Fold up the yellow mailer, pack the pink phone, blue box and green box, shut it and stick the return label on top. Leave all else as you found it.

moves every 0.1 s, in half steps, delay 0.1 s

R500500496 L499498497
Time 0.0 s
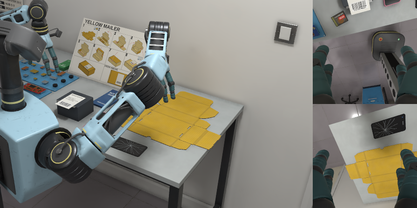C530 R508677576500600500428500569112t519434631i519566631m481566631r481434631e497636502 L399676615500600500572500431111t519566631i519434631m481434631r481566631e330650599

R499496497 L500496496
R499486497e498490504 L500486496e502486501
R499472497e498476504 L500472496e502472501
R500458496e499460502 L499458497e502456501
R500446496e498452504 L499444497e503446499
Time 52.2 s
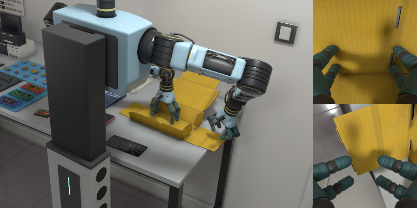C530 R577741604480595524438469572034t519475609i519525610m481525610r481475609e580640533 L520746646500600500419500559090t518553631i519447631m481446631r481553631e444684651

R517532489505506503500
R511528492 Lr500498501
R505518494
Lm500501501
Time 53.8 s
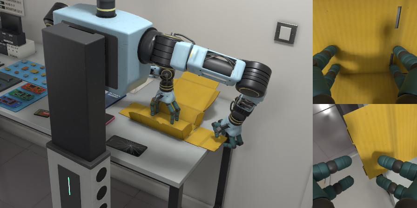C530 R580747602479594527442466574034t519475609i519525610m481525610r481475609e580641534 L520746646500600500419500559090t519553631i519447631m481447631r481553631e444684651

R496520507511496510500
R494536515521494520500
R487540520526496523500 Lt500496501
R482528522526498520500
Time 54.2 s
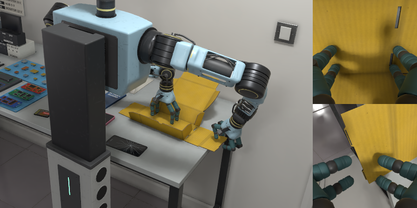C530 R579751604470589534443455569034t519475609i519525610m481525610r481475609e580645536 L520746646500600500419500559090t519553631i519447631m481447631r481553631e444684651

R475512521519500512500 Lr500497500
R471500521512500507500
R473482517504502502500
R479466514498502499500
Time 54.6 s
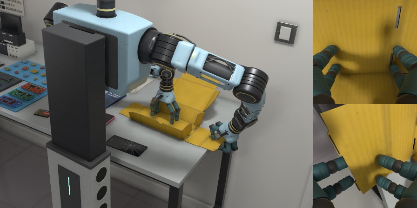C530 R574752608465584542446446565034t519475609i519525610m481525610r481475609e580648537 L520746646500600500419500559090t519553631i519447631m481447631r481552631e444684651

R485454510494500495500e506464492
R488452510491500491500
R486452509489500490500 Lm500503501
R483454511489500492500t500499501 Lr500499501
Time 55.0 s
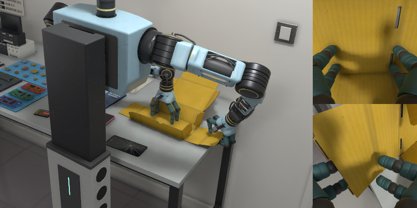C530 R572744609469587538444451567034t519475609i519525610m481525610r481475609e581642535 L520746646500600500419500559090t519553631i519447631m481447631r481552631e444684651

R479458514490500493500
R474460516491498495500 Lm500503500
R463462519496488498500 Li500502501
R449462523499476502500t500501499
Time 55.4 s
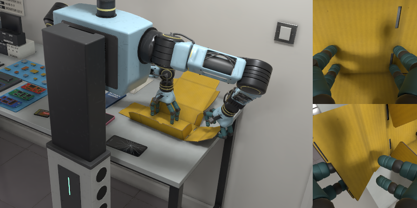C530 R568737611472590533442456568035t519474610i519525610m481525610r481475609e581639534 L520746646500600500419500559090t519553631i519447631m481447631r481553631e444684651

R437458530498466499500 Lt500495500r500499500
R426452538493464492500
R421452542489466487500
R419456546488472485500 Lm500501500
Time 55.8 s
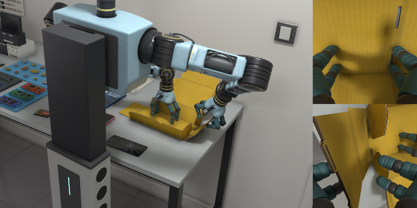C530 R557730616469592525428460557034t519475610i519525610m481525610r481475609e582638539 L520746646500600500419500559088t519552631i519447631m481448631r481552631e444684651

R421466547492480489500 Lt500497501
R424472546497490496500e507494565
R432476543503496506500e504498549
R438480540510500516500 Lm500501501r500500501
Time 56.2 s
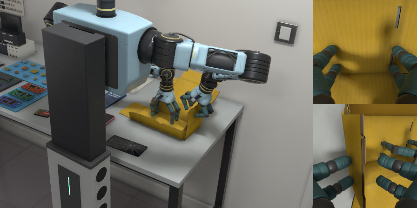C530 R545725624471594520422465551034t519475610i519525610m481525610r481475610e584637550 L520746646500600500419500559088t519552631i519447631m481448631r481552631e444684651

R446490535516500526500 Lt500498501
R452498531522500532500 Lm500500501
R462510525524500533500 Lt500498501
R472516519521500529500
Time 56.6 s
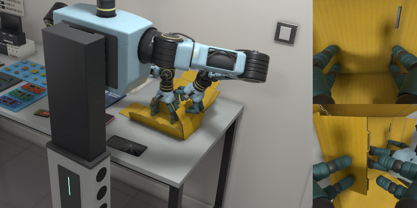C530 R536724629456585529429448547034t519475609i519525610m481525610r481475609e583640551 L520745646500600500419500559088t519552631i519448631m481448631r481553632e444684651

R495500504510500512500 Li500501501m500499500
R517476489495500493500 Lr500501500
R535442476483500476500r500499501 Lt500499501
R542424468476500465500 Lt500499500
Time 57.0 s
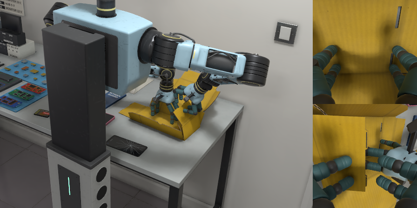C530 R538721629455585529429447546034t519475609i519525610m481525610r481475609e583639548 L520745646500600500419500559088t519552632i519447632m481448631r481553632e444684651

R539432464467500451500 Li500501500m500498500
R534454466457500439500e506458544 Lr500501499
R528476472457500437500e505466573
R526488480463502442500e501472580 Lt500499500
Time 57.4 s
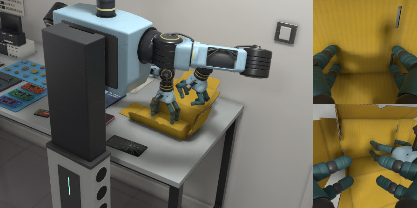C530 R544712622483598510418480554034t519475609i519525610m481525610r481474610e584632552 L520745646500600500419500559088t519552631i519447631m481448631r481553631e444684651

R517492489476502460500e499482558 Lt500500501i500501500m500498499
R510496494e498490533 Lt500501500
Li500501500m500498499
Lm500497500r500499500
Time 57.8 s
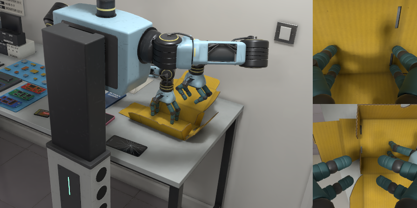C530 R547712620500600500417499556034t519475609i519525610m481525610r481474610e584630559 L520746646500600500419500559088t519552631i519447631m481448631r481554631e444684651

hold
hold
Rt500489510i500512510m500512510r500488510 L494470499t500499500i500502500m500501500r500497500
R497502501500494500500t500482519i500519521m500519521r500482521 L490424497m500502500
R491508504500468500500t500484520 L473384491501498498500r500498500
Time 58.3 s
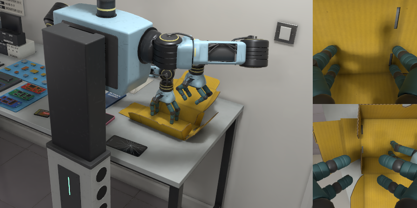C530 R547712621500600500416500555051t519466619i519534618m481534619r481466619e584630559 L520742646500600500419500559087t519552631i519448631m481447631r481552631e444684652

R484514505500438500500t500491512 L448378482501494498500
R477520509501414498500t500497505 L413402481504494497500
R477522510501404498500e497500532 L386430485508494497500
R478524511500402500500i500500501e494498537 L365458495512496495500
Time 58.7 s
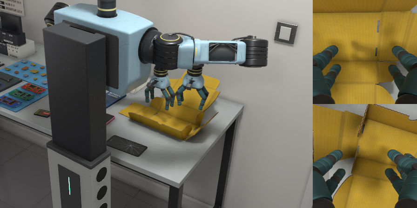C530 R545715622500600500401500517072t519456631i519544630m481544631r481456631e583631563 L509724644502600502418501557086t519551631i519449631m481448631r481551631e434685657

R480524512500402500500 L356478499513498493500
R480524512500402500500 L356502499513500493500
R478524511501402498500 L364522496512500495500
R479528509501402498500 L385540491
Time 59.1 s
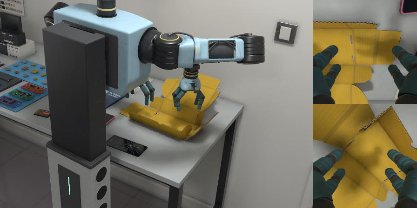C530 R541719624500600500408500461072t519456631i519544631m481544631r481456631e582631568 L486723644508599510417501556086t519551631i519449631m481448631r481551631e410685659

R480538508500406500500 L413548490
R485566508500418500500e488520539 L448538491
R489592508502436501500 L474522493
R494604503502462501500
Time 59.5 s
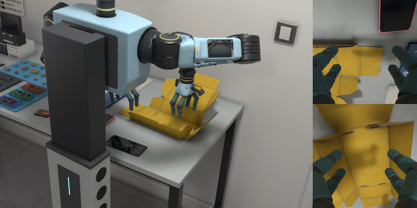C530 R539728626500600499438500422072t519456631i519544631m481544631r481456631e580635575 L475729643508599511417500556086t519551631i519449631m481449631r481551631e398682658

R496598500
R496578498
R497558496
R499538497
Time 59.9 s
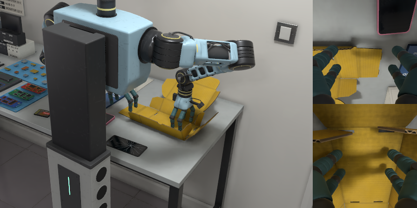C530 R538743626499600500444499417072t519456631i519544631m481544631r481456631e578642579 L475730642507599511417500556086t519551631i519449631m481449631r481551631e398682658

R499528497501500498500
R500522500 L500500500
R499520497
R499522497
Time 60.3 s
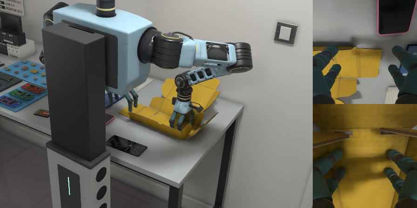C530 R538745626501600500444500417072t519457631i519544631m481545631r481456631e577644580 L474729642507599511417500556086t519551631i519449631m481449631r481551631e398682658

Rt500499500
Rm500499501
hold
Rr500499501
hold
Ri500499501
hold
Rt499498501 L504500502
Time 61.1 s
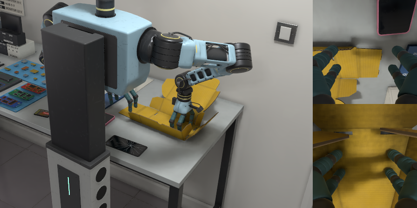C530 R538745626500600500444500417072t519456631i519544631m481544631r481456631e577644579 L474730642507599511417500556086t519551631i519449631m481449631r481551631e398682658

Rm500499502
hold
Ri500500501
Ri500500501
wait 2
L501526498
L498550495501498498500
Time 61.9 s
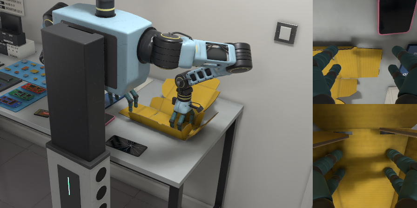C530 R538745626500600500444500417071t519456631i519544631m481544631r481456631e577644579 L475730642507599511417500556086t519551631i519449631m481449631r481551631e398683658

L498562495
L499550502504498497500
Rt499498499 L510522528511500492500
Rm500499500 L526494554521500486500
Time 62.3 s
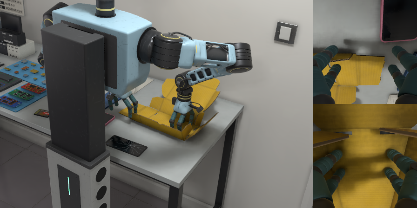C530 R538745626500600500444500417071t519456631i519544631m481544632r481456631e577644579 L474738642508599513416500555086t519551631i519449631m481449631r481551631e397683656

Rm500499500 L547480565524500483500e519488524
Rt500500501m500499500 L568478556521500486500e545492530
Rt501501500m500500501r500500501 L581488531507500495500e573502525
Ri500501500m500500501 L586498509493500505500i500499500
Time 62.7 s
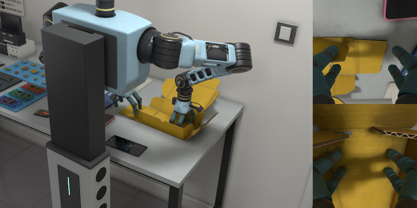C530 R538745626500600500444500417073t518454631i519544631m481544631r481456631e577644579 L482736651516596524417500555085t519551631i519450631m481449631r481551631e403682660

Rt501502500 L583510485476500515500
L576520467466500521500i500496500
Rm500499500 L559528456466500523500i500495500
L543530453469500520500i500495499
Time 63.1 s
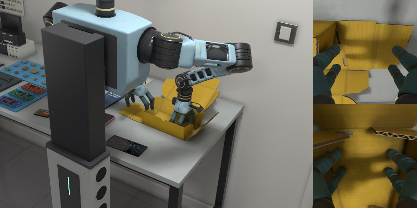C530 R538745626500600500444500417073t519456631i519545631m481545631r481456631e577644579 L495738649508599512417499555084t519551631i519451631m481448631r481551631e419685659

Rr500499500 L524528454479500514500
L513522462
Ri500499501 L504514475i500497500
L500506491498500499500
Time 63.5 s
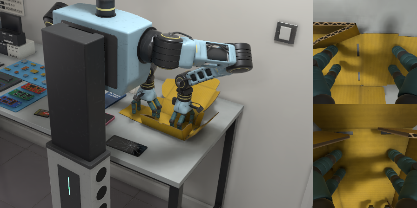C530 R538745626500600500444500417073t519456631i519545631m481545631r481457631e577644579 L500742642500600501417499555087t519551631i519448631m481448631r481551631e425687655

Rm500498501 L495500522
L488494548
Ri500499501r500499501 L474492563i500501500
Rm500498501 L458492564
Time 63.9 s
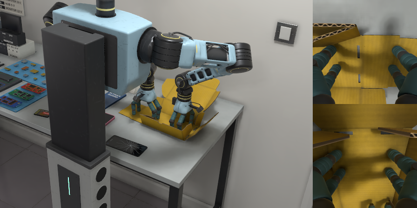C530 R538745626500600500444500417073t519456631i519545631m481545631r481456631e577644580 L499742645500600500417500555089t519551631i519446631m481448631r481551631e423686658

L443492549i500502500
Rt499501501i500498501 L433492542i500502500
Rm500497501 L435490559
Rr500498501 L446490589498500504500
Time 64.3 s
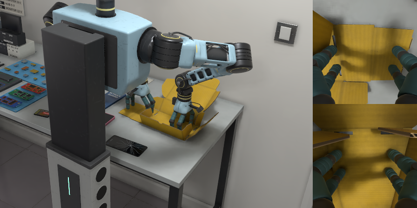C530 R538745626500600500444500417073t519456631i519545631m481545631r481456631e577644579 L489741654500600500417500555087t519551631i519448631m481448631r481551631e412683661

L479492634485500512500
L513494660471500521500
Ri500499501 L540502652464500526500
Rt500502500 L551506617466500523500
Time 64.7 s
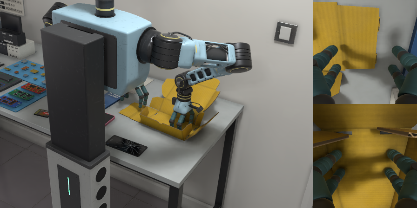C530 R538745626500600500444500417073t518455631i519544631m481544631r481456631e577644579 L486740675493599490417499555087t519551631i519448631m481449631r481551631e418678668

L547508561476500517500
R499522497t500502500 L540504514485500510500
L537502481492500507500
L536498467495500504500
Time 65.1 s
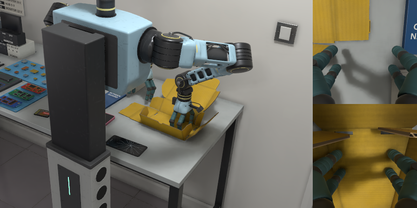C530 R538745626500600500444500417072t518456631i519545631m481545631r481456631e577644579 L493741685484596475417500555087t519551631i519448631m481449631r481551631e434674669

Ri500498501r500498500 L514486447494500503500
L492472430493500505500
L480466417490500506500
L485468413490500506500
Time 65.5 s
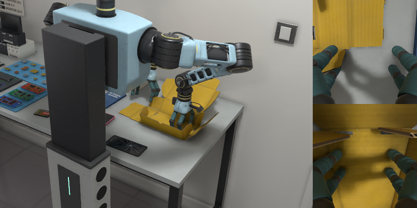C530 R538745626500600500444500417073t518456631i519545631m481545631r481456631e577644580 L495738676481594472417500555087t519551631i519448631m481449631r481551631e433676667

Rm500496501 L507480413500500500500
L529492418514500491500
L547510428528500481500
Ri500497500 L557524439538500475500m500495499
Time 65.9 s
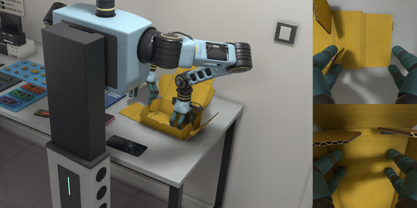C530 R538745626500600500444500417072t518456631i519544631m481545631r481456631e577644580 L496735663483595475416499555089t519551631i519446631m481456632r481551631e430679665

L563534457542502472500i500506501m500487499
L562540472538502475500i500509502m500483499
L551532488525502482500i500503500m500489498
L538526500i500501500m500492499
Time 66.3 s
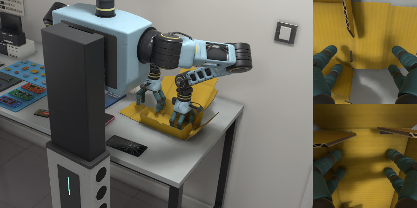C530 R538745626500600500444500417072t519455631i519544631m481544631r481456631e577644580 L506740656497600496417499555086t519551631i519449631m481449631r481551631e432682661

L522516505
Rt500503501 L512508504503500499500
Ri500498501 Lm500499500
Lm500501500
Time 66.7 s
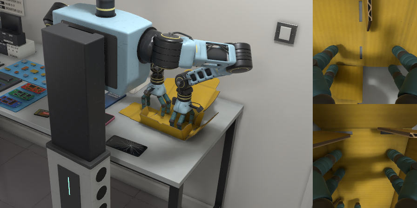C530 R538745626500600500444500417072t519455631i519544631m481544631r481456631e577644580 L510743656500600500417500555086t519551631i519449631m481443630r481551631e434682660

Lm500502500
Rt500503500m500497500 Lm500504500
hold
Lm500504501
Lm500504501
Rr500499501
L498498483t500490496i500510493m500512495r500489493
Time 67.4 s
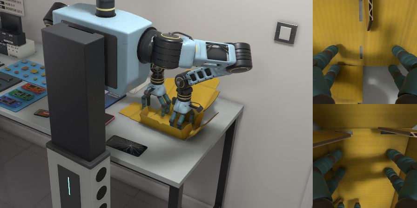C530 R538745626500600500444500417072t519456631i519544631m481544631r481456631e577644580 L510743656500600501417499555086t519551631i519449631m481448631r481551631e434682660

L495494450t500487491i500512490m500512492r500487489
Rm500496501 L488490424t500485487i500515487m500514488r500483486
L481486416t500487488i500513491m500513490r500488491
Ri500497501 L471488435t500493499i500513498m500513497r500488498
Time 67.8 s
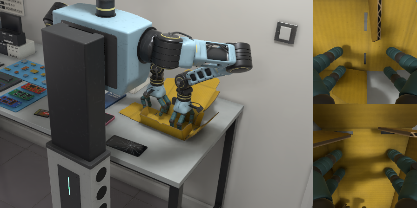C530 R538745626500600500444500417072t519456631i519544631m481544631r481456631e577644580 L509741648500600501417499555058t519537621i519463621m481462623r481536620e433684658

L466492466t500486495i500523491m500524490r500478492
L466498491t500479490i500532481m500533481r500469482
Lt500499494i500498494m500498494r500501494
L492502507501500498500t500507499i500492497m500493496r500507497
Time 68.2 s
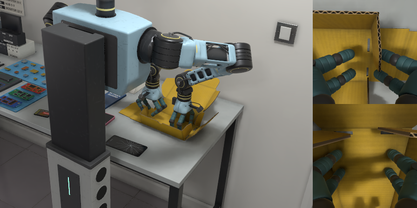C530 R538745626500600500444500417072t519456631i519544631m481544631r481456631e577644580 L504740642500600501417499555013t519518613i519489610m481489611r481512610e429685658

L502506513505500496500t500505498i500487501m500487500r500512501
L506510519507500495500t500504499i500490501m500490501r500510502
L509512523510500494500i500494501
L508512524510500494500m500495502
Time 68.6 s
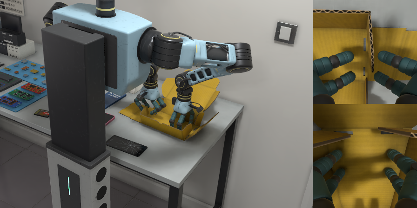C530 R538745626500600500444500417072t519456631i519544631m481544631r481456631e577644580 L504741644502600504417500555034t519526611i519475611m481475611r481524611e428685658

L509512523511500492500
L508510520510500494500
L505508516507500495500
Rt499503501 L504506514506500497500
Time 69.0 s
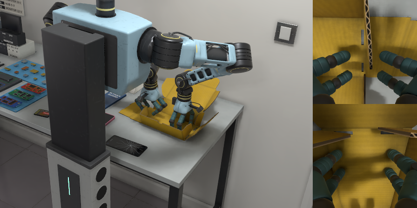C530 R538745626500600500444500417072t519456631i519544631m481544631r481456631e577644580 L505743648506599509417500555039t519528612i519472612m481472612r481528612e427685658

Ri500496501
Ri500496500
hold
hold
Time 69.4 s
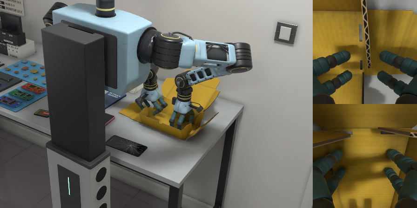C530 R538745626500600500444500417072t519456631i519544631m481544631r481456631e577644580 L505743649507599512417499555039t519528612i519472612m481472612r481528612e427685659

Rt499503500 L502494496487502507500t500509507i500491507m500491507r500509507
L504492493476502515500
L503496495476502515500
R501514498t500503500r500500499 L502506496m500497502r500503502
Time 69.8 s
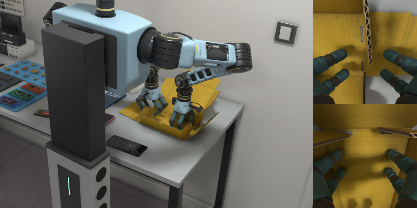C530 R538745626500600500444500417072t518456631i519544631m481544631r481456631e577644579 L506742648501600502417500556055t519536618i519464618m481464618r481536618e430684659

R499474497r500500499e506480497 L501516498
R498428495e516454483 L500520500
R487390482495502504500t500501500i500499500m500498500 L498522499
R471386460488500510500t500498500i500502500m500502500 L497520496
